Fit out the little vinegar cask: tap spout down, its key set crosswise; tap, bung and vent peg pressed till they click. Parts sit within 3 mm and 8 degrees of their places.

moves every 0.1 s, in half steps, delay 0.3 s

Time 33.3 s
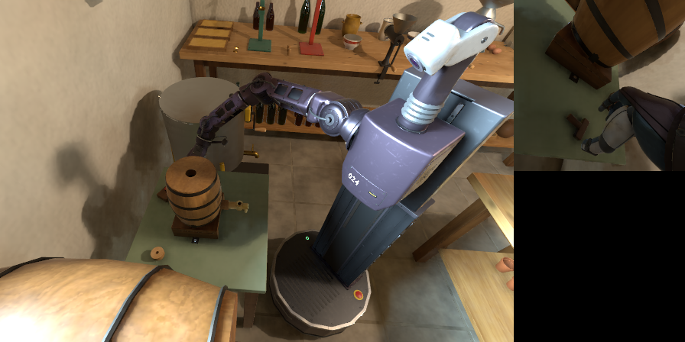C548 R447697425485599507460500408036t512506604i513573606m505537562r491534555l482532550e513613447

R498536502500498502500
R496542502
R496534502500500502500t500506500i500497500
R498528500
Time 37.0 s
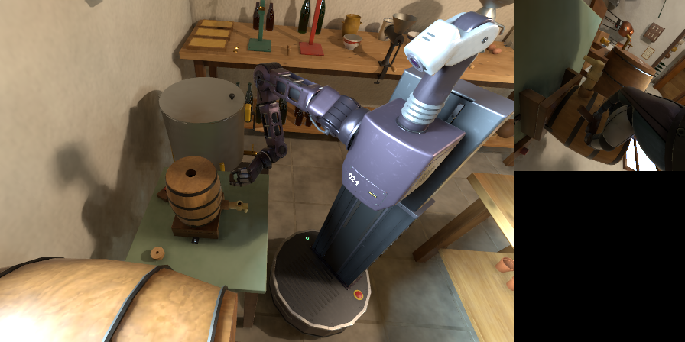C548 R487672392402519495505496400022t513515604i512563605m505537556r492535549l482534545e515603450

R518500442504506534500
R510516464504502520500
R506522480502500510500
hold
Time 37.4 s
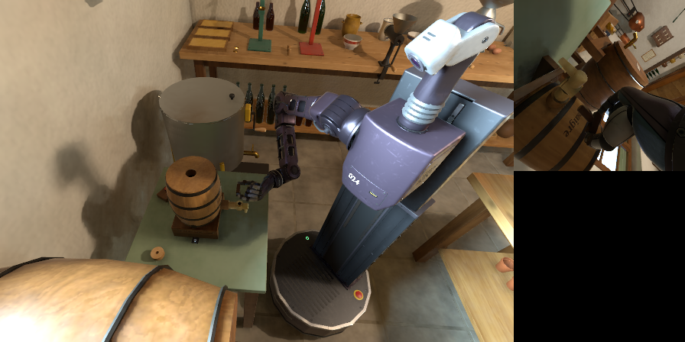C548 R494667376401487504496499400022t513515604i512563605m505537556r492535549l482534545e535632454

hold
hold
hold
hold
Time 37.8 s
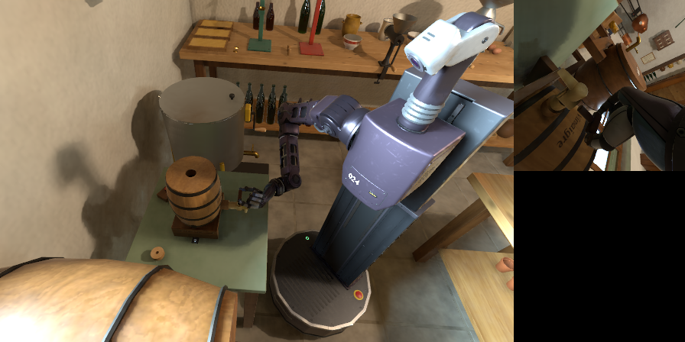C548 R495670372402480504496500400022t513515604i512563605m505537556r492535549l482534545e540641450

R498506498
R496512496500502498500
R498514496
R500512496
R500508498
R500508498
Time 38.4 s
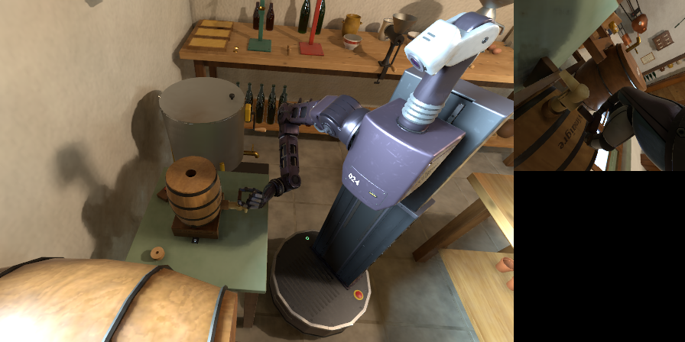C548 R494671372402480504496500400022t513515604i512563605m505537556r492535549l482534545e540642450

R500506498
hold
hold
hold
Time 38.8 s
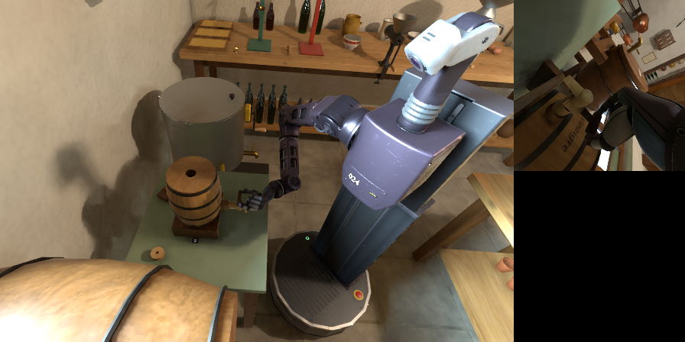C548 R494673372402481505495500400023t513515604i512563605m505537556r492535549l482534545e541643449

hold
R500508498
R500518498
R500524498
R500522498
R500514498
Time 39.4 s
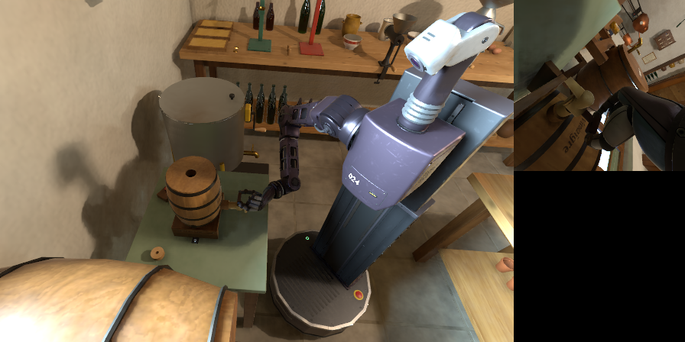C548 R494674372402481505495500400023t513515604i512563605m505537556r492535549l482534545e541644449

R500506498t499506499
hold
hold
hold
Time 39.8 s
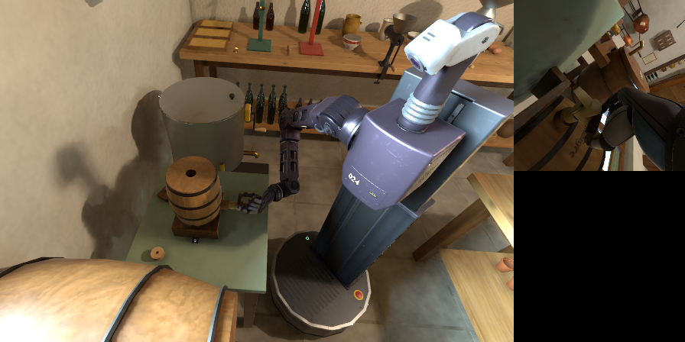C548 R494678372402481505495500400023t512515604i512563605m505537556r492535549l482534545e542646448

hold
hold
R500502500t501507500
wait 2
R500500498
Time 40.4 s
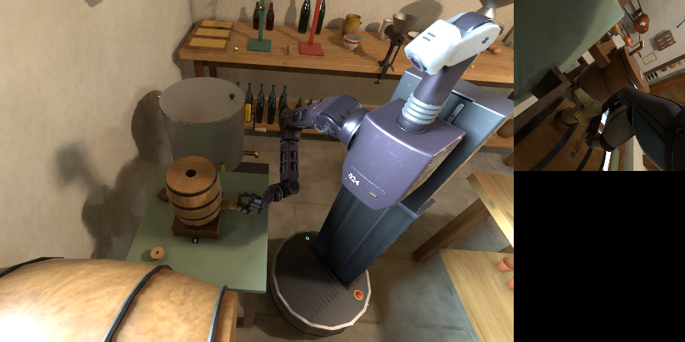C548 R494678372402481505495500400022t511515604i512563605m505537556r492535549l482534545e542646448

hold
Rt501505499i501495499
Rt500502500i500498500
Rt500499500i500501500
Rt500497500i500503500
Rt500495500i500505500
Rt501491500i500509500m500500503r500500502l500499502
R500500498t501493500i500506500m500500504
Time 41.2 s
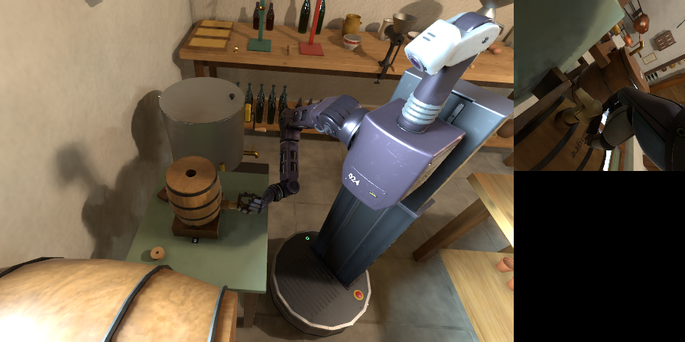C548 R494679372402481505495500400024t511514605i512565605m505537556r492535549l482534545e542646448

Rt501496500m500500505l500499503
Rr500500502l501499502
Rl501499502
Rm500500501r500500502l500500501
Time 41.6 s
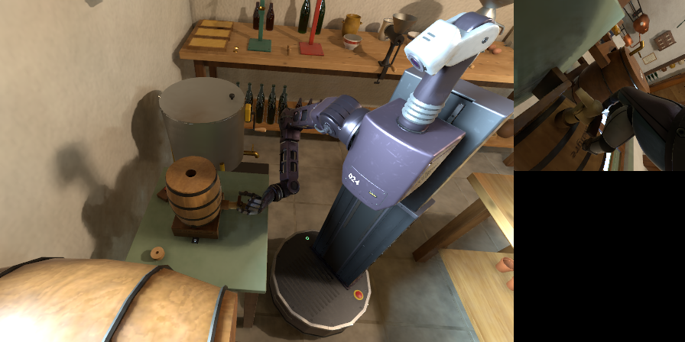C548 R494679372402481505495500400036t512506605i512573605m505537560r492535551l482533547e542646448

Rl500500501
Rr500500501
Rl500500501
Rr500499501
hold
R502490498
R508470498r500499501
R510454494500500498500i500501500
R508448486498500496500
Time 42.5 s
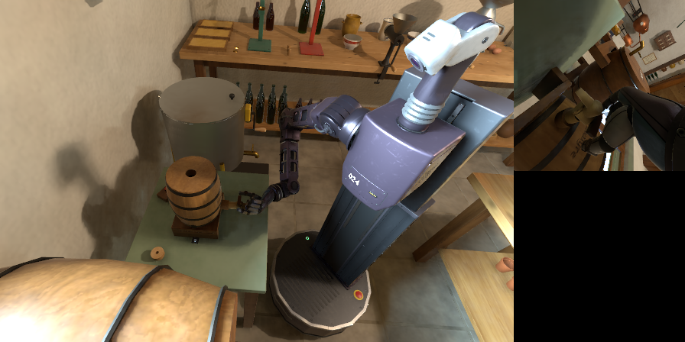C548 R494679372402481505495500400036t512505605i512573605m505537562r492535555l482532550e542646448

R492452462496504490500
R472460430494510480500e492540466
R459472406490512472500e488568438
R451484402484512472500e453562418
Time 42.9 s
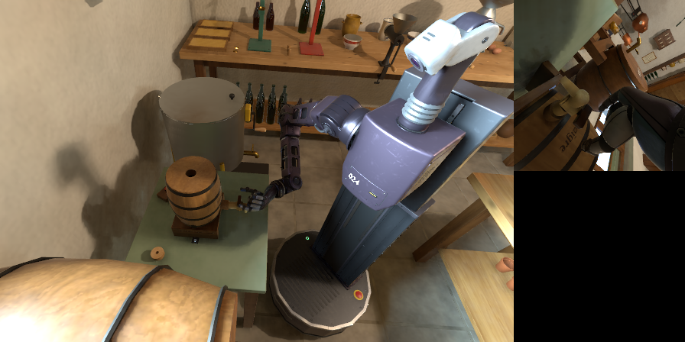C548 R496670371402483505495500400037t512505605i512573605m505537562r492534555l482532550e541643449

R447496406482512474500e419542405
R437510406476516474500e425542394
R429526402468520474500e459556380
R425540400464526472500e487560370
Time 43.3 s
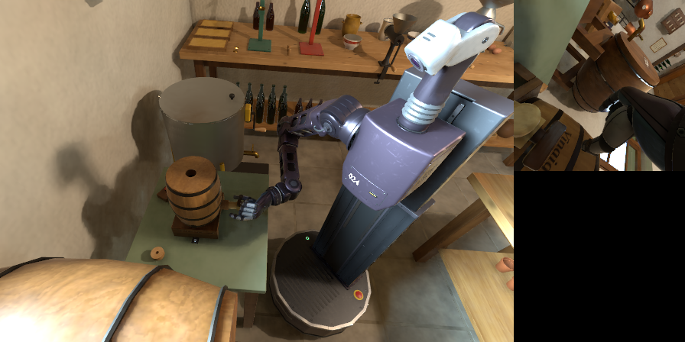C548 R489666357401498513487495401037t512505605i512573605m505537562r492534555l482532550e538653439

R423548406464528470500
R415552413472530466500
R406556427482530460500
R396556455494530458500
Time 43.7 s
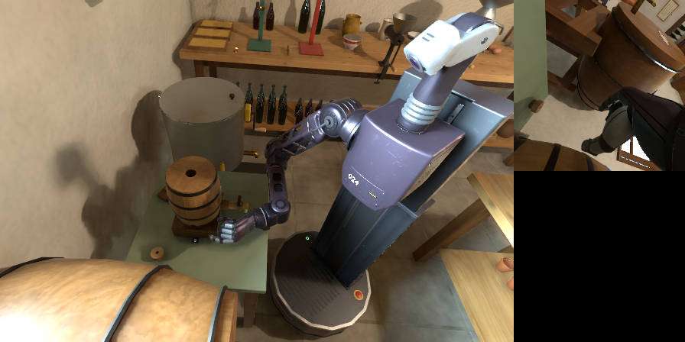C548 R475671338405519525472479406037t512505605i512573605m505537562r492534555l482532550e528663416

R388558485502528458500
R386558511510522464500
R390556527512518470500
R408546531510514478500
